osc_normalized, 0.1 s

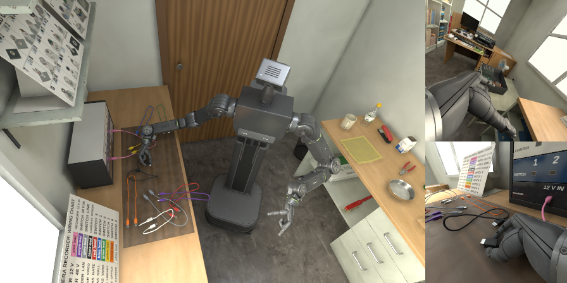R 263 -593 15, 41 57 -71, 82 -57 2, 12, tips 13 22 104, 13 57 106, 6 37 55, -8 36 48, -18 34 44. L 501 181 201, 56 -74 -37, -76 -64 11, 61, tips 13 11 103, 13 -88 104, 5 -37 62, -8 -34 56, -18 -32 50. Base. Camera 1027 -56 1282, -64 -12 -76, -27 96 8

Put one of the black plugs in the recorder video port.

[0.000, 0.000, 0.000, 0.000, 0.000, 0.000, 0.80, -0.007, 0.022, 0.001, 0.000, -0.029, 0.000, -0.006, 0.000, 0.024, 0.000, -0.012, 0.041, 0.006, -0.005, 0.029, 0.000, 0.000, 0.000, 0.000, 0.000, 0.000, -0.50, 0.000, 0.000, 0.000, 0.000, 0.000, 0.000, 0.000, 0.000, 0.000, 0.000, 0.000, 0.000, 0.000, 0.000, 0.000, 0.000, 0.000, 0.000]
